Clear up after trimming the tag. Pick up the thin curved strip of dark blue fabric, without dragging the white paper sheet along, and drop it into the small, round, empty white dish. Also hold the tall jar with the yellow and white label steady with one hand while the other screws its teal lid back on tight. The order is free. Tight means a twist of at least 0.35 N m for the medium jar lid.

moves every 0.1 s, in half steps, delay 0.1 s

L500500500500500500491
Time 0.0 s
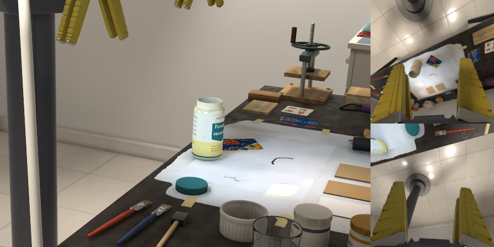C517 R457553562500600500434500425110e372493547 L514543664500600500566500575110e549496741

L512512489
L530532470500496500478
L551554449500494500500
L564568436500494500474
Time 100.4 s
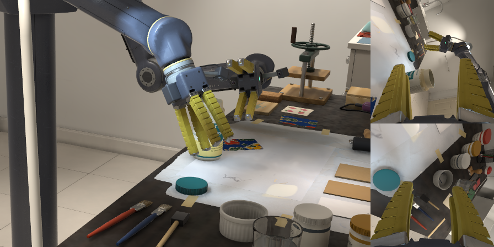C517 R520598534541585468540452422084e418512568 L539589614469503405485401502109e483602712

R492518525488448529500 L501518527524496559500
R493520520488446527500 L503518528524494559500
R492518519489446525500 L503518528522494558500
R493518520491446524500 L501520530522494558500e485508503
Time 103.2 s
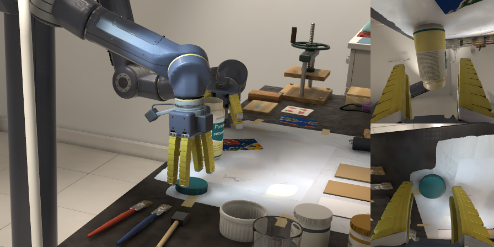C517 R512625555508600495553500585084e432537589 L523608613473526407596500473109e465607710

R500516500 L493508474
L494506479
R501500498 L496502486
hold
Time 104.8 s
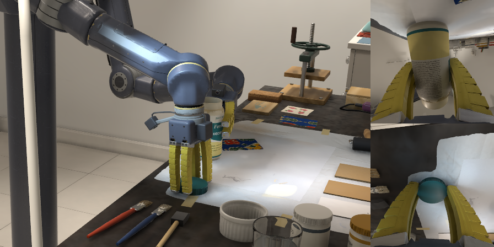C517 R512628555508600495553500585061e435540594 L521610605474526407596500473070e464607705

R496440505499496502500
R496404507500484500500e454424415
R497388519502470501500e461416428
R498376522502462501500e469414443
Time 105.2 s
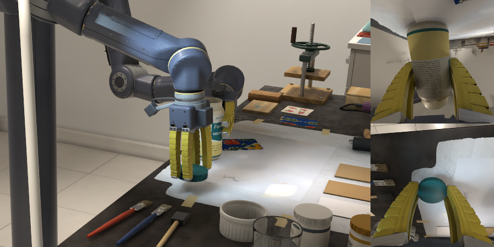C517 R512618556509599494549501587061e428531582 L521610605474526407596500473070e464607705

R500378528502458501500e475424458
R506390546503454500500e485432474
R512404570502450501500
R518430594502450501500
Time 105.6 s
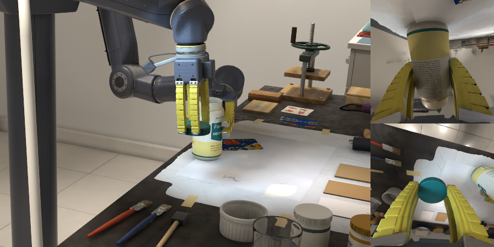C517 R512594562510599497522501597061e423515572 L521610605474526407596500473070e464607705

R525452610502454501500
R528474620502458501500
R528484620502460501500e536488532
R526490621502462501500
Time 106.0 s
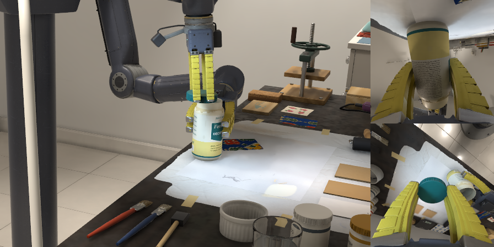C517 R516583583510600500490501599061e426509575 L521610605474526407596500473070e464607705

R526494613500464500500
R521516588500472500500
R512538554503482500500
R505542525
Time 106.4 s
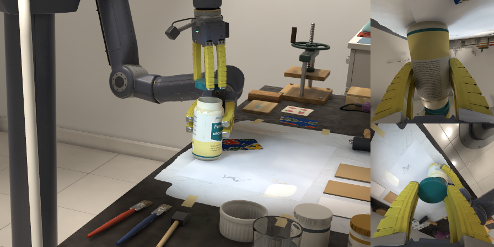C517 R521583605509600502465501594061e433509583 L521610605474526407596500473070e464607705

R502532507500498500500
R500516500
hold
hold
